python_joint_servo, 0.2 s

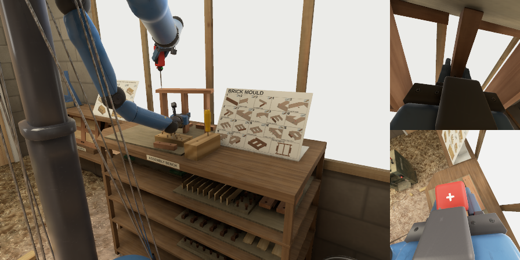R joints -45 65 42 33 -75 -47, 542 406 426, -2 72 -69, 100 3 1, 46. L joints -3 9 53 -126 -42 -46, 633 301 107, 87 49 0, -49 87 0, 22. Torso joints 772. Base. Camera -261 -782 455, 63 72 -30, 74 -67 -3
right.servo_j([-0.779, 1.140, 0.737, 0.577, -1.304, -0.813])
right.gripper.move(0.046)
left.servo_j([-0.061, 0.165, 0.928, -2.190, -0.726, -0.806])
left.gripper.move(0.022)
torso.move(0.772)
base.move(0.000, 0.000, 0.000)

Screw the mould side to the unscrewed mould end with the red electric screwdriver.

right.servo_j([-0.782, 1.148, 0.654, 0.571, -1.259, -0.838])
right.gripper.move(0.037)
left.servo_j([-0.061, 0.176, 0.916, -2.174, -0.729, -0.817])
left.gripper.move(0.000)
torso.move(0.771)
